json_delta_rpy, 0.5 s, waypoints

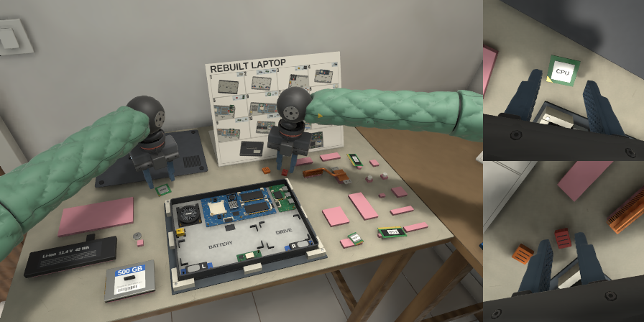R 890 -46 29, 0 0 -100, -56 -83 0, 27. L 912 310 42, 0 -1 -100, 25 -97 1, 48. Camera 286 254 635, 72 -20 -66, -26 -97 1

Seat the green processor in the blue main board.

{"right": {"position": {"x": 0.0, "y": 0.0, "z": -14.0}, "grip": 0.08}, "left": {"position": {"x": 0.0, "y": 0.0, "z": -0.1}, "rotation": {"roll": 0.1, "pitch": -0.3, "yaw": -0.1}}}
